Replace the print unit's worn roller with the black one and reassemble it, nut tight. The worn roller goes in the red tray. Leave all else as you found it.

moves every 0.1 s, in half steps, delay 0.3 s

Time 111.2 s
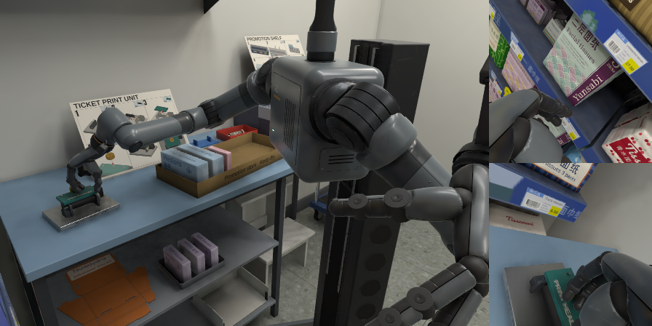C523 R383616467499600500400499502034t517519624i526571625m506569623r487540567e470577532 L526550305409540510492459591096t517513622i529394623m506393625r482393621e602589370

R493498556m500499500
R500500552
R506502553m500494498e516488536 L498500500
R510500550m500494498
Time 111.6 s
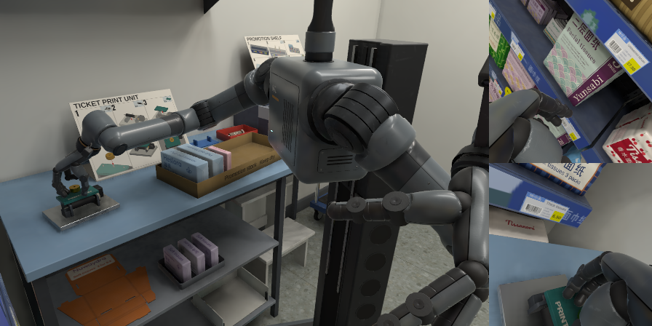C523 R375617467501600500400501501039t517519624i526574625m506576625r487540567e467576529 L525551304409540510492458591096t517513622i529394623m506393625r482393621e602589370

R524500539 L502498502
R544500515i499493499m500500501 L504498502
R546500489i499494499m500501501
R528500467
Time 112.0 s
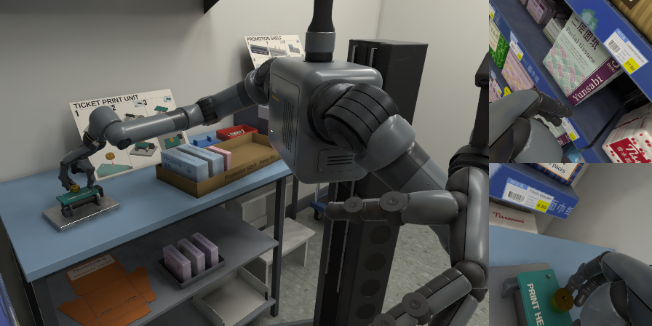C523 R375617477500600500400500501041t517519624i526579625m506574624r487540567e470574536 L524551304409540510492459591096t517513622i529394623m506393625r482393621e602589370

R510500451i500497500 L502502496
R499502443i500501501
R495504443i500504501
R492506435i500505501 L498500498
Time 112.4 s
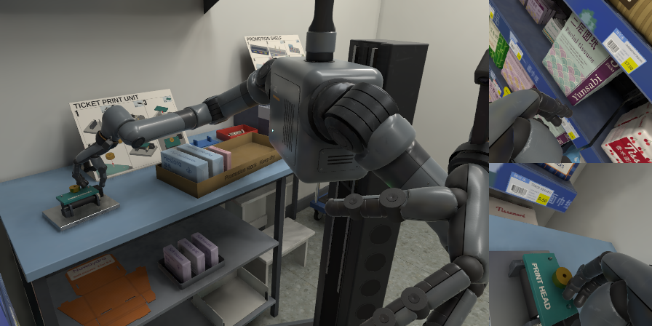C523 R383617478500600500400500502037t517519624i526571624m506574625r487540567e475575540 L525550305409540511493459591096t517513622i529394623m506393625r482393621e601589370

R474508449m500508502 L497502496
R454508476i500502500m500508502
R456500511m500503500
R477498542m500499500 L497498506
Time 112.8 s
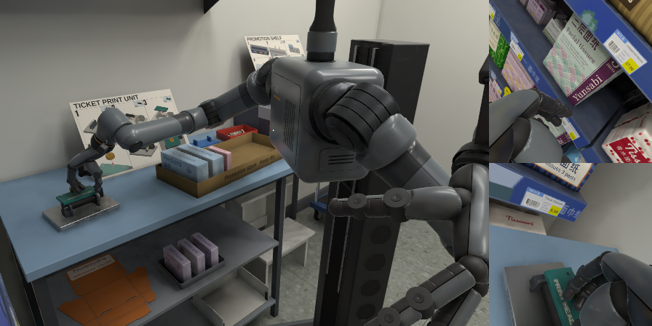C523 R384616467499600500400499502035t517519624i526572625m506569623r487540567e470577533 L526550305409540510493459591096t517513622i529394623m506393625r482393621e602589370

R491498555e510488531 L500498504
R500498552
R506500553m500494499 L500500500
R510500550m500494498
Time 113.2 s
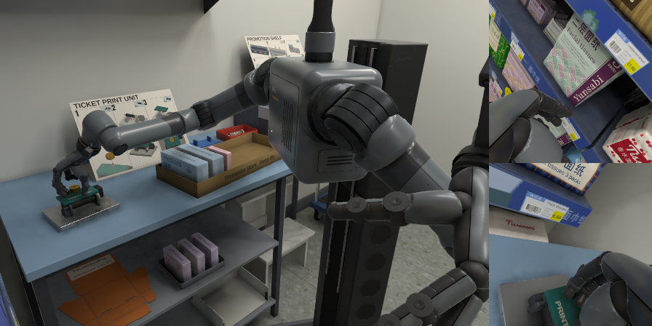C523 R375617467501600500400501501040t517519624i526574625m506576625r487540567e467576529 L525551304409540510492459591096t517513622i529394623m506393625r482393621e602589370

R526502537i499494499m500498499
R544502515i499493499m500501500
R544500489i499494499
R526498467i500496500
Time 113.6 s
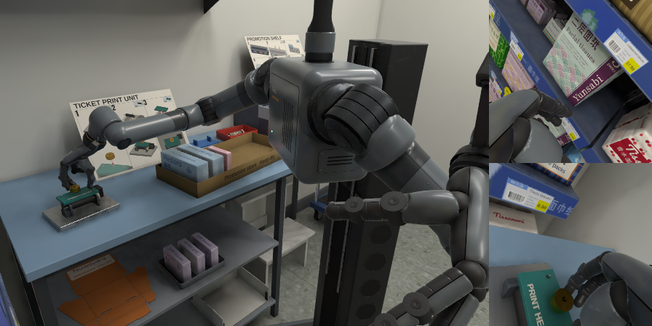C523 R375617477500600500400500501041t517519624i526579625m506574625r487540567e470574536 L525551304409540510492459591096t517513622i529394623m506393625r482393621e602589370

R510500451 L502502496
R501500444
R495502443i500504501 L500500498
R492506435i500505501
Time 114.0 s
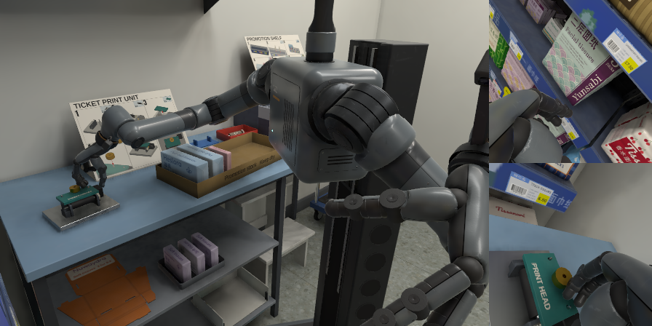C523 R383617478500600500400500502037t517519624i526571624m506574625r487540567e475576540 L525551305409540511493459591096t517513622i529394623m506393625r482393621e601589370

R476508447500496498500m500507502
R455508474i500502500m500507502e470488464
R456500511m500502501
R477498544498500500500m500499500 L498498504
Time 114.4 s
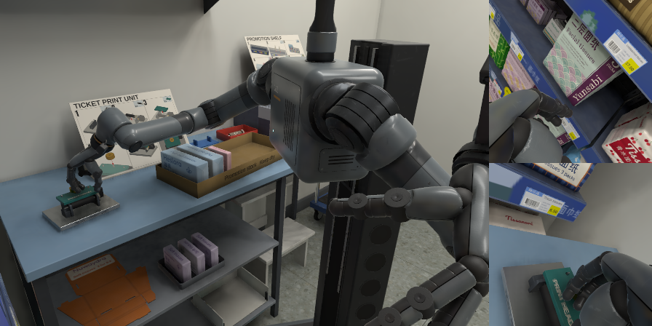C523 R383616467500600500400500502035t517519624i526572625m506569623r487540567e470578533 L526550305409540510493459591096t517513622i529394623m506393625r482393621e602589370

R486498551
R481500538
R483500528m500495499
R491498511
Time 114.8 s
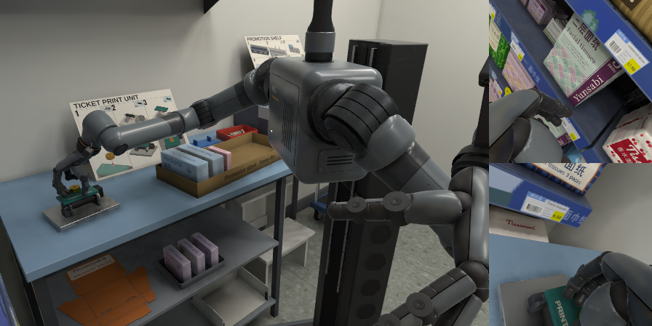C523 R375617467501600500400501500039t517519624i526574625m506576625r487540567e467575529 L525551304409540510492458591096t517513622i529394623m506393625r482393621e602589370

hold
R500500498
Rm500501500
R500502496t500505500i500495500m500495500 L502500500
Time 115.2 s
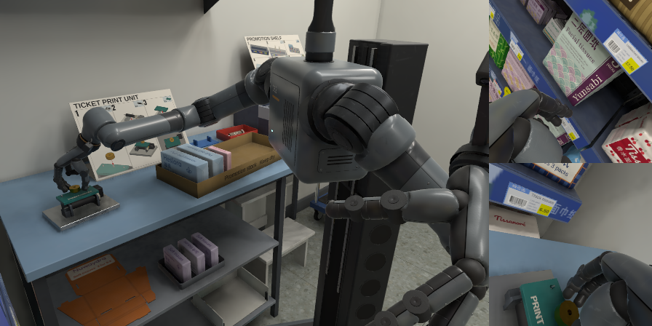C523 R372617473501600500400501501038t517519624i526574625m506574625r487540567e467574531 L525551305409540510492459591096t517513622i529394623m506393625r482393621e602589370

R501506492500500502500
R501506494i500495500m500495500
R500504496t500504500i499495500m500495500
Rt500504500i499495500m500495500
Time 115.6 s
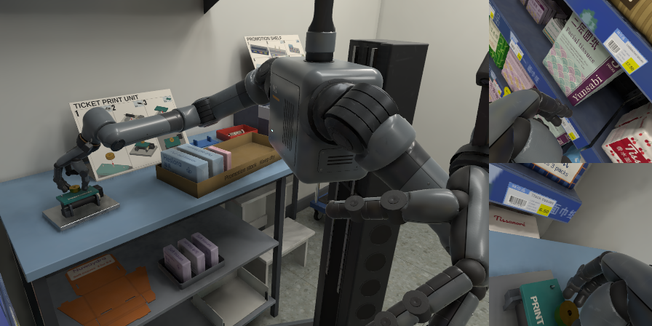C523 R372617473501600500400501501037t517520624i526573625m506573625r487540567e467575531 L525551305409540511492459591096t517513622i529394623m506393625r482393621e602589370

Rt500504500i499494500m500500499
R500504500t500504500i499494500m500501499
Rt500499500i499494500
Rt501507498i500495498m500496499
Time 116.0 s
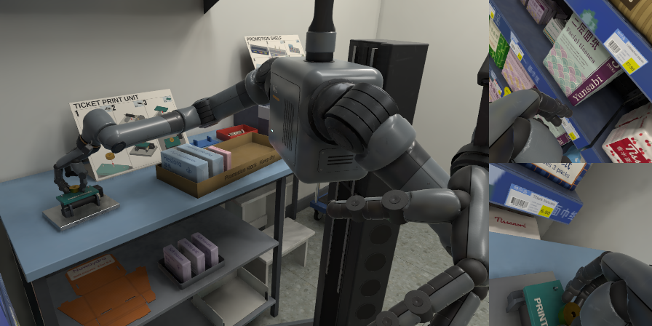C523 R372618472499600500400499501026t517525624i525567625m506568625r487540567e467575530 L525551305409540510492459591096t517513622i529394623m506393625r482393621e602589370

Rt502524492i499488495m500488496r500500497
Rt505538484i499481492m500481493
Rt505541481i498480492m500480492r500500497
Rm500480491r500500497
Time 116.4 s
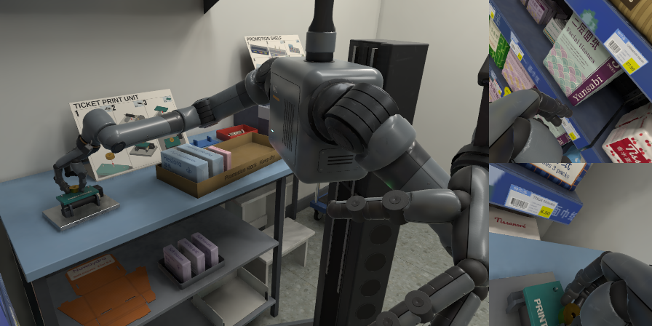C523 R372618471499600500400499501022t517526623i525563625m506568624r487540567e467575530 L525551305409540510492459591096t517513622i529394623m506393625r482393621e602589370

R500502504i498480492r500500497 L498500500
Rm500479491r500500497
Rr500500497
hold
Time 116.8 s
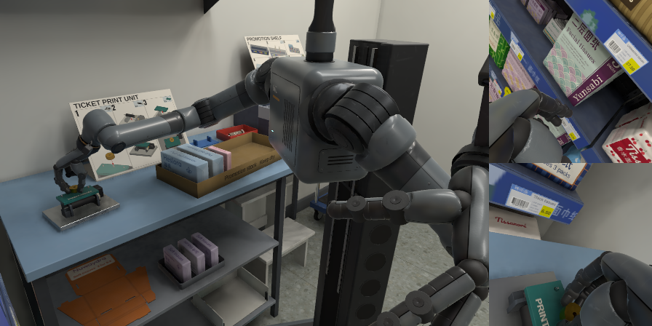C523 R372618471499600500400499501018t517530623i525562624m506567624r487540563e467575530 L525551304409540510492459591096t517513622i529394623m506393625r482393621e602589370

R500502504502512500500r500501497
R502502504502530500500
R502502504500544500500
R502502504500550500500r500501499
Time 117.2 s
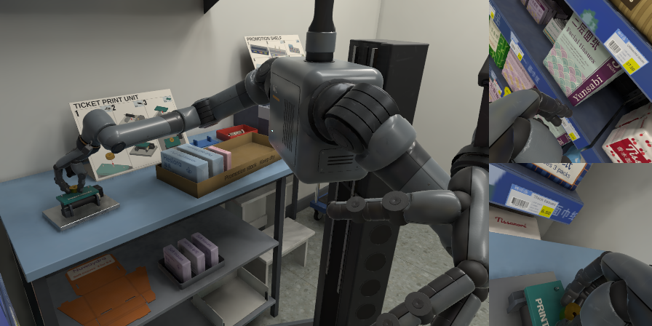C523 R372618471499600500400499502018t517530623i525562624m506567624r487540559e467575530 L525551304409540510492459591096t517513622i529394623m506393625r482393621e602589370

R502500504500538500500
R503500506502520500500
Rt508537482i499483493m500477489r500501499
R503500506500502498500
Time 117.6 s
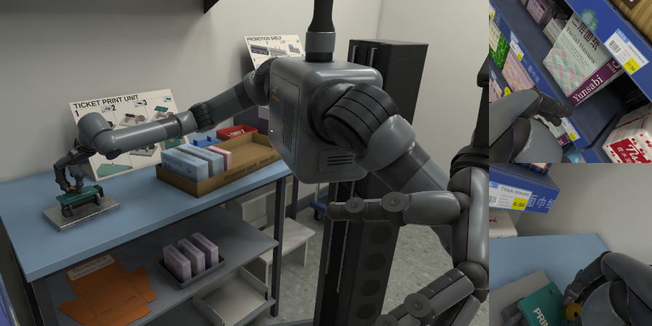C523 R372618471499600500405499532017t514530623i525560624m506568625r487542557e465577524 L525551304409540510492458591096t517513622i529394623m506393625r482393621e602589370

hold
hold
Rt504520493i499491497m500488496
Rt499500500i500499500m500500501
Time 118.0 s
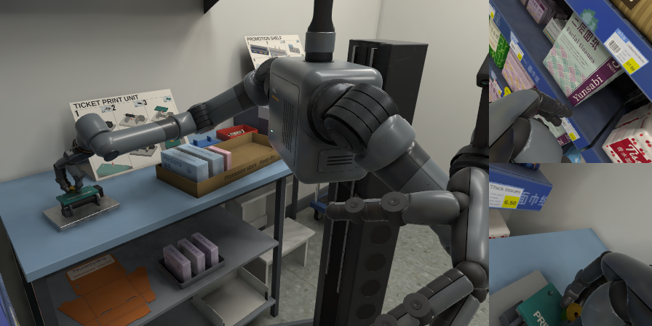C523 R372618471499600500407499536017t514530623i525560624m506568624r486543556e465578522 L525551304409540510492458591096t517513622i529394623m506393625r482393621e602589370

Rt500499500i500501500m500501500
Rt500499500i500501500m500501500
Rt500499499i500501499m500501499
Rt499498499i500502499m500502499 L502498502
Rt500490500i501510500m500508499r500498504
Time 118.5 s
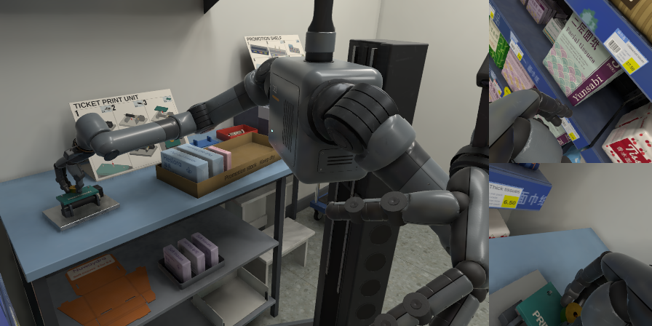C523 R372618471499600500407499536022t514528623i525562625m506570625r486543556e465578522 L525551304409540511492458591096t517513622i529394623m506393625r482393621e602589370

Rt501491501i501512500m500508500r500497506
R502500502t502494501i501512500m500504500r500498507
R500500498t502498501i501506500m500499500r500499506 L502500500
Ri500500501m500496500r500500504
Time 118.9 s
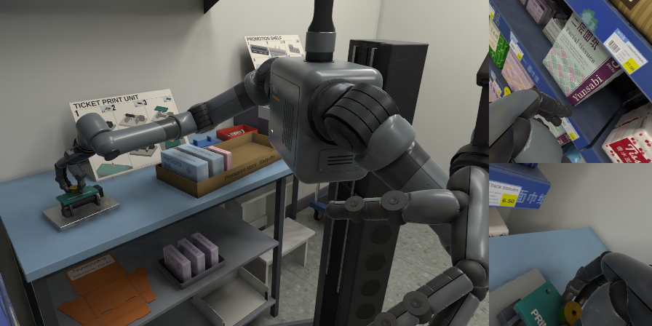C523 R372618472500600500407500537032t514523622i525568624m506575624r487542558e465578522 L525551304409540511492459591096t517513622i529394623m506393625r482393621e602589370

Rt502500500i500497500r500500503
R500502498t502500500i500497500
hold
hold
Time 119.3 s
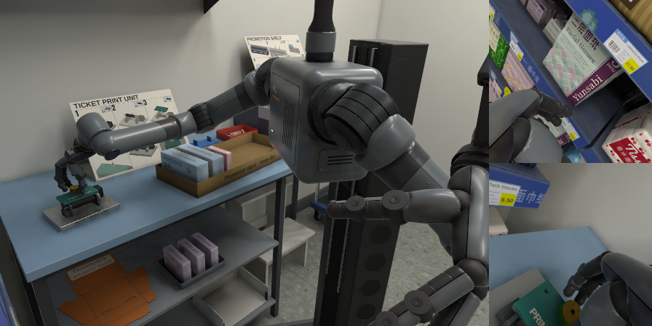C523 R372618472500600500407500537040t516519623i526576625m506575624r487540565e465578522 L525551304409540511492459591096t517513622i529394623m506393625r482393621e602589370

R500502504
R499502506500478500500e505490525
R500502504500438500500
R499502506500434500500 L498500502
R501502506500466500500t499500501 L498498504
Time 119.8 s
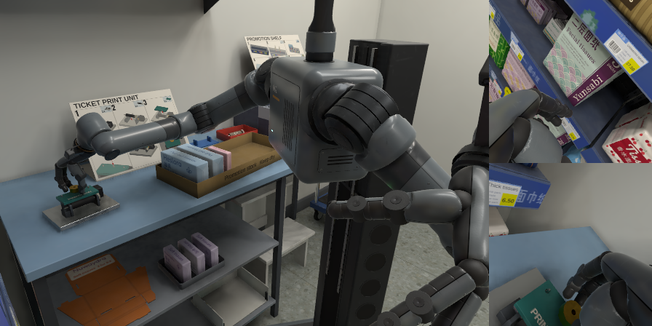C523 R372618472500600500406500535038t518519623i526574624m506574624r487540566e465578522 L525551304409540510492459591096t517513622i529394623m506393625r482393621e602589370

Rt499503500i500499500m500498500
Rt499508499i500496500m500496499r500500498
Rt499500500i500500501m500500501r500500501
Rt500504500i500496500m500496500r500500501
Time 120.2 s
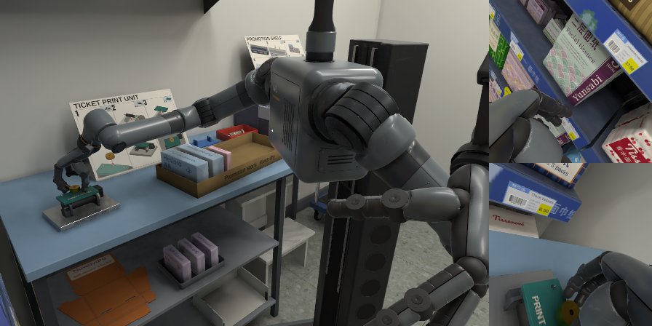C523 R372618473499600501400499501038t518520624i526574624m506574624r487540566e467575530 L525550305409540510492459591096t517513622i529394623m506393625r482393621e602589370

Rt500503500i500496500m500496500
Ri499495500m500495500
Rt500504500i500495500m500495500
Rt500504500i500495500m500496500
